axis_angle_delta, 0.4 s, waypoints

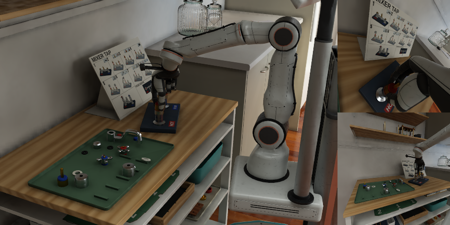R 516 -162 110, 0 0 -100, 41 -91 0, 24, tips 21 42 176, 34 89 178, 9 86 177, -15 61 79, -31 60 72. Base. Camera 106 1601 857, 19 -90 -40, -98 -21 1

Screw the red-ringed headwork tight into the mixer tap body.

position: 0.1 0.0 0.1; rotation: -0.01 0.01 -1.00 43.6; gripper: 0.9; thumb: 0.6 3.5 -1.3; index: -0.3 -1.9 -0.7; middle: -0.1 -1.5 -0.7; ring: 0.0 0.1 0.0; little: 0.1 -0.1 0.1
base: 0.0 -0.1 0.0
